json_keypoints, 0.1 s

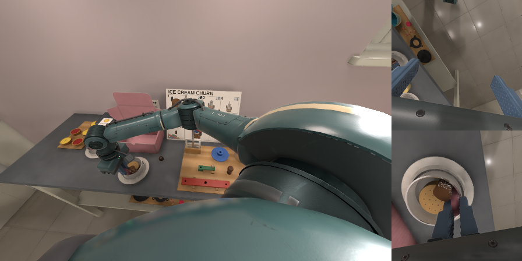R 494 -26 73, 0 -1 -100, -64 77 -1, 10. L 300 230 386, 0 0 -100, 0 100 0, 110. Base. Head -43 45. Camera 89 -56 580, 52 -49 -70, -69 -73 0
{"right": {"points": [493.7, -24.6, 192.7, 503.2, -37.2, 72.8, 483.8, -13.9, 72.7]}, "left": {"points": [299.2, 230.6, 505.9, 299.6, 295.0, 385.6, 299.8, 165.0, 386.2]}, "base": [0.0, 0.0, 0.000], "head": [-0.756, 0.780]}

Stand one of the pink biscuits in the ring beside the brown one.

{"right": {"points": [493.6, -24.5, 193.0, 505.4, -39.8, 73.1, 481.5, -11.1, 72.9]}, "left": {"points": [299.3, 230.4, 505.7, 299.8, 294.8, 385.4, 300.0, 164.8, 386.0]}, "base": [0.2, 0.1, 0.000]}
